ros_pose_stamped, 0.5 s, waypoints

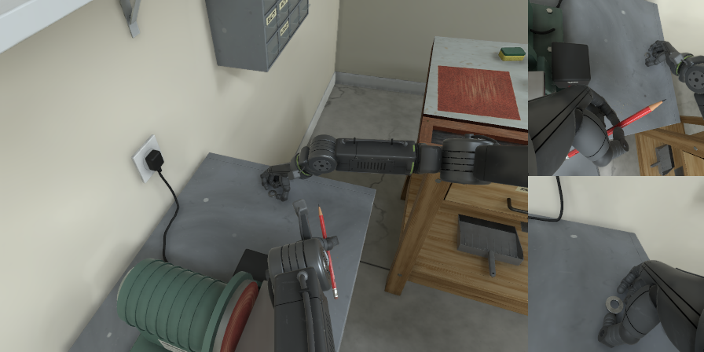R 590 -446 -2, 26 33 -91, 80 -60 0, 20, tips 14 17 90, 14 62 91, 6 37 62, -8 34 55, -18 33 50. L 432 -213 160, -59 -67 -45, -69 13 72, 0, tips 15 -29 90, 16 -45 92, 5 -38 54, -9 -35 49, -18 -35 44. Camera 431 153 719, 19 -66 -72, -98 -20 -8
right_pose: {position: {x: 0.5901, y: -0.4455, z: -0.0016}, orientation: {x: -0.874, y: -0.436, z: -0.194, w: 0.095}}
right_gripper: {position: 0.0198}
right_thumb: {thumb_x: 0.0139, thumb_y: 0.0167, thumb_z: 0.0905}
right_index: {index_x: 0.0140, index_y: 0.0616, index_z: 0.0915}
right_middle: {middle_x: 0.0056, middle_y: 0.0366, middle_z: 0.0618}
right_ring: {ring_x: -0.0084, ring_y: 0.0336, ring_z: 0.0554}
right_little: {little_x: -0.0177, little_y: 0.0332, little_z: 0.0502}
left_pose: {position: {x: 0.4317, y: -0.2131, z: 0.1605}, orientation: {x: 0.661, y: -0.537, z: -0.023, w: 0.524}}
left_gripper: {position: 0.0000}
left_thumb: {thumb_x: 0.0147, thumb_y: -0.0293, thumb_z: 0.0898}
left_index: {index_x: 0.0159, index_y: -0.0448, index_z: 0.0916}
left_middle: {middle_x: 0.0053, middle_y: -0.0379, middle_z: 0.0538}
left_ring: {ring_x: -0.0088, ring_y: -0.0351, ring_z: 0.0486}
left_little: {little_x: -0.0179, little_y: -0.0345, little_z: 0.0437}

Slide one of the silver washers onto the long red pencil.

right_pose: {position: {x: 0.5902, y: -0.4452, z: -0.0041}, orientation: {x: -0.874, y: -0.436, z: -0.194, w: 0.095}}
right_gripper: {position: 0.0126}
right_thumb: {thumb_x: 0.0138, thumb_y: 0.0218, thumb_z: 0.0904}
right_index: {index_x: 0.0140, index_y: 0.0555, index_z: 0.0914}
right_middle: {middle_x: 0.0056, middle_y: 0.0366, middle_z: 0.0619}
right_ring: {ring_x: -0.0084, ring_y: 0.0336, ring_z: 0.0556}
right_little: {little_x: -0.0175, little_y: 0.0333, little_z: 0.0503}
left_pose: {position: {x: 0.4323, y: -0.2132, z: 0.1601}, orientation: {x: 0.661, y: -0.536, z: -0.024, w: 0.524}}
left_gripper: {position: 0.0006}
left_thumb: {thumb_x: 0.0150, thumb_y: -0.0329, thumb_z: 0.0878}
left_index: {index_x: 0.0166, index_y: -0.0410, index_z: 0.0891}
left_middle: {middle_x: 0.0053, middle_y: -0.0374, middle_z: 0.0542}
left_ring: {ring_x: -0.0085, ring_y: -0.0348, ring_z: 0.0489}
left_little: {little_x: -0.0174, little_y: -0.0341, little_z: 0.0439}
